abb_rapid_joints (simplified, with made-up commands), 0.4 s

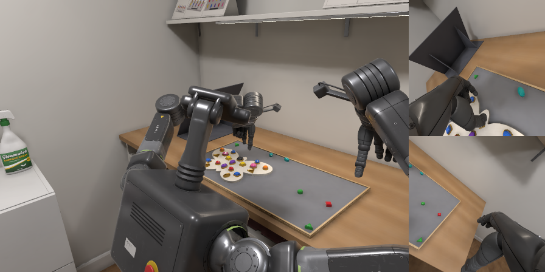R joints 151 60 -68 110 -80 112 -128, 436 -276 245, 0 0 -100, 100 0 0, 96, tips 15 -12 123, 21 106 124, 4 106 125, -13 107 122, -28 104 102. L joints 144 37 -109 90 80 -104 107, 622 274 75, -1 0 -100, -45 -89 0, 29, tips 15 -16 124, 15 -77 125, 7 -43 74, -10 -40 66, -22 -39 60. Torso joints 71. Base. Camera -215 -515 561, 57 73 -36, 77 -63 -6
T_ROB_R: MoveAbsJ [150.6,60.1,-68.2,110.0,-80.5,111.8,-128.2], v10, fine, tool0;
T_ROB_R: g_MoveTo 96.0;
T_ROB_R: Set_thumb [15.0,-12.0,123.1];
T_ROB_R: Set_index [21.1,105.6,124.2];
T_ROB_R: Set_middle [4.0,106.3,125.3];
T_ROB_R: Set_ring [-12.5,106.7,121.6];
T_ROB_R: Set_little [-28.2,104.4,102.2];
T_ROB_L: MoveAbsJ [143.6,36.8,-109.3,90.0,80.3,-104.4,107.1], v10, fine, tool0;
T_ROB_L: g_MoveTo 28.8;
T_ROB_L: Set_thumb [14.9,-16.5,124.0];
T_ROB_L: Set_index [14.6,-77.3,125.0];
T_ROB_L: Set_middle [6.5,-43.2,73.8];
T_ROB_L: Set_ring [-9.8,-40.1,65.7];
T_ROB_L: Set_little [-21.5,-38.8,59.7];
Set_torso [70.9];
Set_base [0.0,0.0,0.0];

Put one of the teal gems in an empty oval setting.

T_ROB_R: MoveAbsJ [150.7,60.1,-68.1,110.0,-80.4,111.9,-128.1], v10, fine, tool0;
T_ROB_L: MoveAbsJ [137.4,15.4,-108.6,62.5,81.6,-104.6,106.1], v300, fine, tool0;
T_ROB_L: g_MoveTo 29.0;
T_ROB_L: Set_thumb [15.0,-16.4,124.0];
T_ROB_L: Set_index [14.6,-77.1,125.0];
T_ROB_L: Set_middle [6.7,-43.5,73.2];
T_ROB_L: Set_ring [-9.8,-40.0,65.7];
T_ROB_L: Set_little [-21.3,-38.8,59.7];
Set_base [-0.1,0.0,0.0];
